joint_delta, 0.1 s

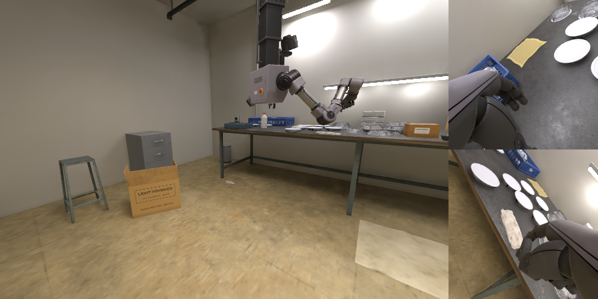R joints 30 24 116 59 -106 -31, 528 -270 1014, 14 0 -99, 50 87 7, 0, tips 33 78 94, 26 110 121, 5 40 64, -11 38 58, -27 36 54. L joints 31 67 79 59 -79 7, 502 691 1068, 1 -4 -100, -95 -31 0, 68, tips 15 -5 125, 24 -88 126, 5 -88 125, -11 -40 66, -27 -38 60. Torso joints 417. Base. Camera -796 -1269 1037, 31 93 -21, 95 -32 -2

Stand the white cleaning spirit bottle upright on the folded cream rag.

R500500500499499500500t500500500i500499500m500500500r500500501l500500501 L549491406452506461495t500497500i500502500m500502500r500500500l500500500 B500500500
